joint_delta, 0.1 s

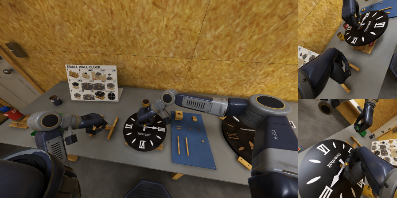R joints 17 87 -99 87 113 -50 -43, 406 80 128, 0 2 -100, -21 98 2, 2, tips 17 35 106, 21 57 108, 7 45 69, -10 42 62, -22 41 55. L joints 87 24 -46 126 61 -113 -36, 331 303 144, 0 0 -100, -82 57 0, 0, tips 17 -40 106, 19 -51 108, 7 -44 68, -10 -41 60, -22 -40 55. Torso joints 650. Base. Camera 114 13 634, 70 10 -70, 15 -99 0

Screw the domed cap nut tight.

R501499499501499501500498t505507496i499493496m500500499r500500500l500500500 L500500500500500500500501t501498500i500503499m500500500r500500500l501500499 B500500500
